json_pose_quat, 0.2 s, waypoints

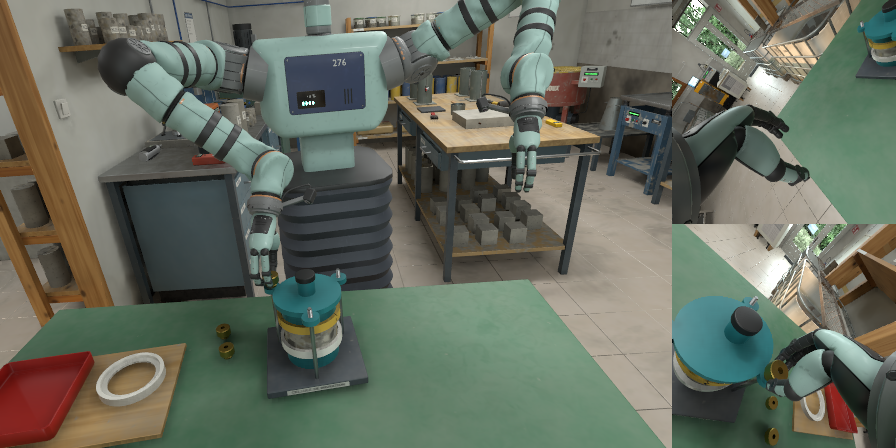R 425 -175 174, 0 0 -100, 93 -36 0, 21, tips 12 22 104, 19 56 105, 4 54 104. L 415 308 303, 0 0 -100, -94 33 0, 55, tips 13 -5 105, 20 -73 106, 5 -73 105. Base. Camera 1092 -128 574, -90 11 -42, 15 99 -7
{"right": {"position": [0.425, -0.175, 0.174], "rotation": [0.002, 0.824, 0.567, 0.000], "gripper": 0.021, "thumb": [0.012, 0.022, 0.104], "index": [0.019, 0.056, 0.105], "middle": [0.004, 0.054, 0.104]}, "left": {"position": [0.415, 0.308, 0.303], "rotation": [0.000, 0.578, -0.816, 0.000], "gripper": 0.055, "thumb": [0.013, -0.005, 0.105], "index": [0.020, -0.073, 0.106], "middle": [0.005, -0.073, 0.105]}, "base": [0.000, 0.000, 0.000]}

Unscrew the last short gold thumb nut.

{"right": {"position": [0.426, -0.176, 0.174], "rotation": [0.002, 0.788, 0.615, -0.001], "gripper": 0.006, "thumb": [0.016, 0.052, 0.092], "index": [0.017, 0.038, 0.099], "middle": [0.004, 0.041, 0.098]}, "left": {"gripper": 0.056, "index": [0.020, -0.074, 0.106]}}
